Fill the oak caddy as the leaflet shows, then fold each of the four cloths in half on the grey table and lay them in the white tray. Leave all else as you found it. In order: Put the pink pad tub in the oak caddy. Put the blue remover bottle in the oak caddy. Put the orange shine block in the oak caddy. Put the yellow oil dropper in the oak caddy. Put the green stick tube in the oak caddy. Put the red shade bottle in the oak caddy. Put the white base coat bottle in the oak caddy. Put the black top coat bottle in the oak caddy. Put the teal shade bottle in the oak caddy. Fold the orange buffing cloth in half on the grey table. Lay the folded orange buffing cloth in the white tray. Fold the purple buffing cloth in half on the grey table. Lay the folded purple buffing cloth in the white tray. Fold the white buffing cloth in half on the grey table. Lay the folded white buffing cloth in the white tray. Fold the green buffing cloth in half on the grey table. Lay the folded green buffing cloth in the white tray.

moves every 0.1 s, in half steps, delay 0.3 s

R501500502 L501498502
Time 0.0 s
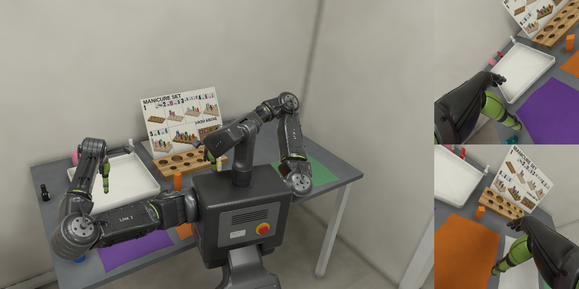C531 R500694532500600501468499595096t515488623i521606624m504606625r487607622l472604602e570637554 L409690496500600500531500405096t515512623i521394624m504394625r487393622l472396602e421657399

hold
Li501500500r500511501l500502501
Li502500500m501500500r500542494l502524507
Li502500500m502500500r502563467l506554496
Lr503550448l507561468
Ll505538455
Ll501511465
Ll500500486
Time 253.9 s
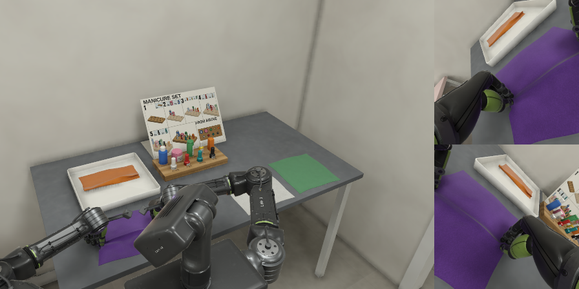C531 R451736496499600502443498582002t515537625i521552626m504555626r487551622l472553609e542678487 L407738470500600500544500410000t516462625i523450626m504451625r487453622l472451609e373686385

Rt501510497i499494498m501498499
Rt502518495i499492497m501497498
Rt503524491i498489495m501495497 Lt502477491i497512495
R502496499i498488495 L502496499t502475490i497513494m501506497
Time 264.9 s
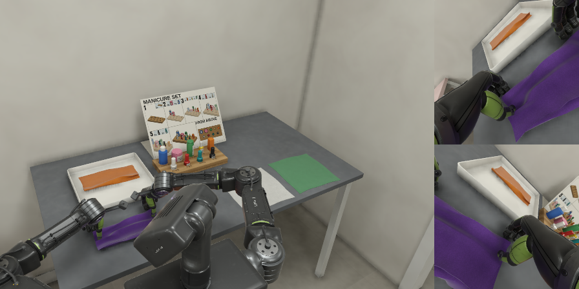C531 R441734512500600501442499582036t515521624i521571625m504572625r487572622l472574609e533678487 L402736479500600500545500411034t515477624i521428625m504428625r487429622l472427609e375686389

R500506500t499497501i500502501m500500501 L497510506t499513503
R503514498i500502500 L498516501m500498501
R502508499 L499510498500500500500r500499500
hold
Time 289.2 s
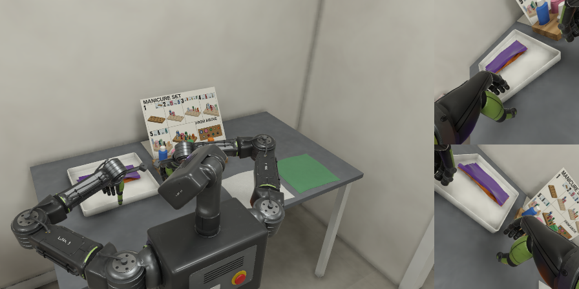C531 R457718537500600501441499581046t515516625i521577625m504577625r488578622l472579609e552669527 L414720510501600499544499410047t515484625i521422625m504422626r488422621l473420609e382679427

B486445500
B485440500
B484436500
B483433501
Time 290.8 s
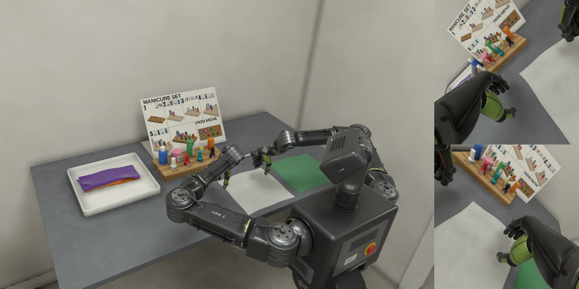C531 R557717567499600501441498581046t515516625i521577625m504577625r488578622l472579609e651669557 L514719539500600499544499410047t515484625i521422625m504422626r488422621l473420609e481679456

B497485500
hold
hold
hold
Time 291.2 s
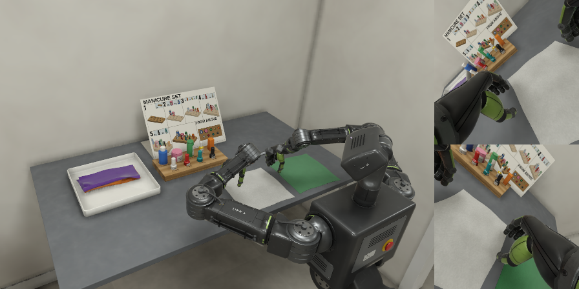C531 R572717571499600501441498581046t515516625i521577625m504577625r488578622l472579609e664669561 L530719544500600499545499410047t515484625i521422625m504422626r488422621l473420609e494679459

hold
hold
hold
hold
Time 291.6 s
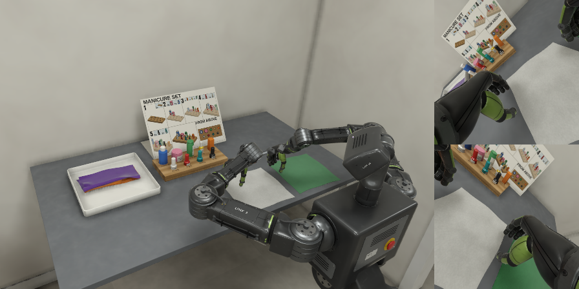C531 R573717572499600501441498581046t515516625i521577625m504577625r488578622l472579609e666669562 L531719544500600499544499410047t515484625i521422625m504422626r488422621l473420609e496679460

hold
R502520499 L502522499
R503544501 L504544500
R504554502 L507554500
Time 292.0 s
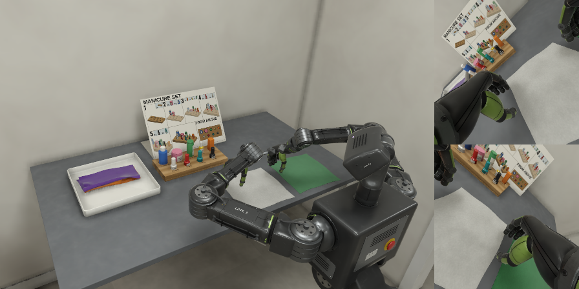C531 R574717572499600501441498581046t515516625i521577625m504577625r488578622l472579609e666669561 L531719544500600499544499410047t515484625i521422625m504422626r488422621l473420609e496679460

R504552502 L505552501500502500500
R503552501 L502554499
R502548499 L501550497
R501532497e498510501 L501534497
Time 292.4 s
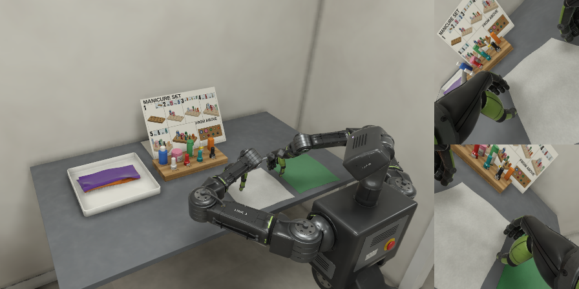C531 R574723572499600501441498581046t515516625i521577625m504577625r488578622l472579609e666673562 L531725544500600499544499410047t515484625i521422625m504422626r488422621l473420609e496683461

R501514497 L501516497e499502498
R501504497 L501506497
R502502499
R502502499 L500502500
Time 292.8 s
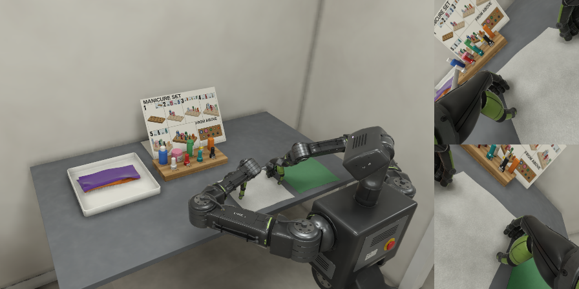C531 R574734573499600501441498581046t515516625i521577625m504577625r488578622l472579609e666677563 L532737544500600499544499410047t515484625i521422625m504422626r488422621l473420609e496689460

hold
hold
hold
hold
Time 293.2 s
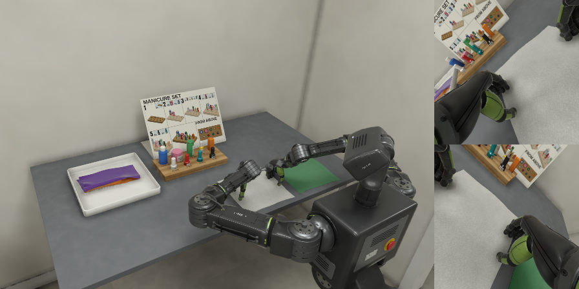C531 R574736573499600501441498581046t515516625i521577625m504577625r488578622l472579609e666677563 L532738544500600499544499410047t515484625i521422625m504422626r488422621l473420609e496688460

hold
R499500498 L502500499
hold
R499498498
hold
Rt501500499
Rt500506499i500495500m500495500r500495500l501496500 Lt500494500i500505500m500505500r500505500l500504500
hold
Rt500504500i500495500m500495500r500495500l500496500 Li500505500m500505500l500504500
Rt500503500i500496500m500495500r500495500l500496500 L501500497t500495500i500505500m500506500r500505500l500504500
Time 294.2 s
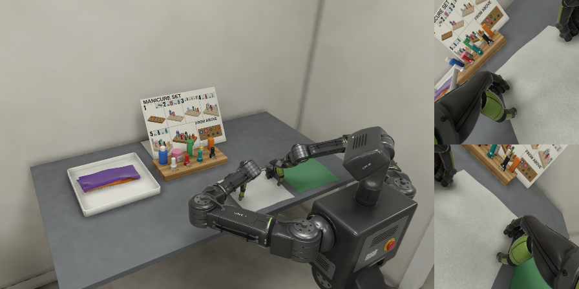C531 R574736573499600501441498581046t515516625i521577625m504577625r488578622l472579609e665678563 L532738545500600499544499410046t515484625i521422625m504423625r488422621l473420609e496688460

Rt500503500i500496500m500495500r500495500l500496500 Lt500495500i500505500l500504500
Ri500496500m500495500r500495500l500496500 Lt500494500i500506500m500506500r500504500l500504500
Rt500503500i500496500m500495500r500495500l500496500 Lt500494500i500506500m500506500r500504500l500505500
Rt500503500i500496500m500495500r500495500l500495500 Lt500493500i500506500m500506500r500504500l500505500
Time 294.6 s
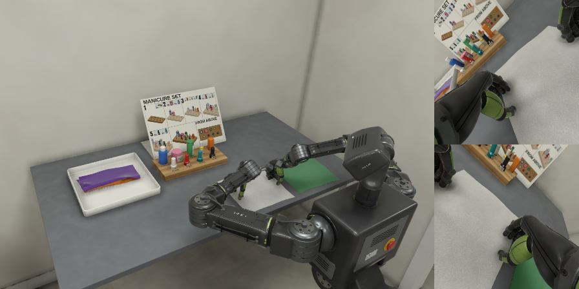C531 R574736573499600501441498581034t515522624i521571625m504571625r488572622l472574609e665678563 L532738545500600499544499410037t515479625i521428626m504427626r488427621l473425609e496688460

Rt500503500i500496500m500495500r500495500l500495500 Lt500493499i500506499m500506499r500504500l500505500
Rt500503500i500496500m500495500r500495500l500495500 Lt500493499i500506500m500507499r500504500l500505500
Rt500503500i500496500m500495500r500495500l500494500 Lt500492499i500505500m500506499r500504500l500505500
Rt500504500i500496500m500495500r500495500l500494500 Li500504500m500505500r500504500l500505500
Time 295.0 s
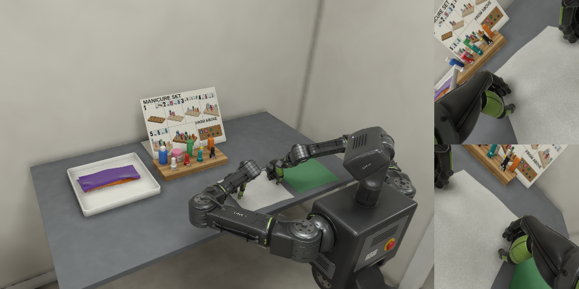C531 R574736573499600501441498581025t515525624i521566625m504564625r488565622l472569609e665678563 L532738545500600499544499410025t515474625i521436626m504433626r488433621l472431609e496688460

Rt500504500i500495500m500495500r500494500l500494500 Lt500494499i500506499m500505500r500504500l500506500
Rt500504500i500495500m500495500r500494500l500494500 Lt500494499i500506499m500505500r500504500l500506500
Rt500504500i500495500m500495500r500494500l500494500 Li500505500m500505500r500504500l500506500
Rt500504500i500495500m500495500r500494500l500494500 Lt500494500i500504500m500505500r500504500l500506500
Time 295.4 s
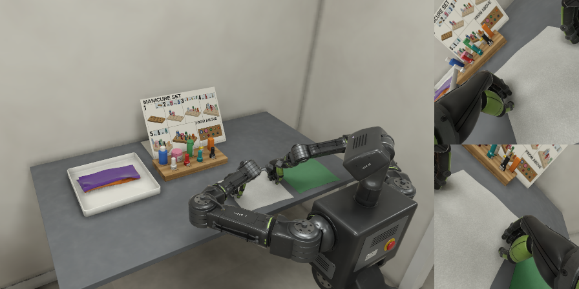C531 R574736573499600501441498581016t515529624i521561625m504558625r488559622l472562609e665678563 L532738545500600499544499410013t515468625i521441626m504440625r488438621l472437609e496688460

Rt500504500i500495500m500495500r500494500l501494500 Lt500499500i500505500m500505500r500504500l500506500
Rt500504501i500495500m500494500l501495500 Li500506499m500506500r500505500l501506500
Rt500504500i500495499 Li500506499m500506500r500505500
Rt500505500i500495498 Lt500491498i499503499m500502499r500508500
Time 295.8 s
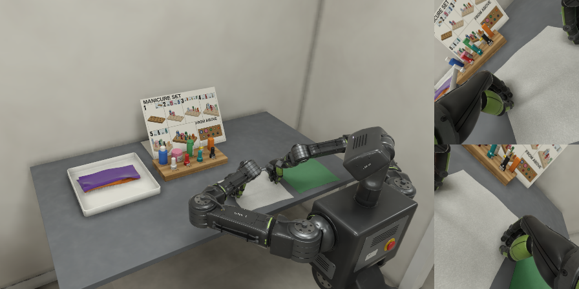C531 R574736573499600501441498581006t515533624i521555625m504553626r488552622l472555610e665678563 L532738544500600499544499410006t515466625i521446626m504445625r488442621l472444609e496688460

Rt500506500i500496499 Lt501484496i499505498m501503497r500506500
Rt500506500 Lt501479493i499507497m501505496
Rt500507499 Lt501480493i499508497m501506497
Rt500508499
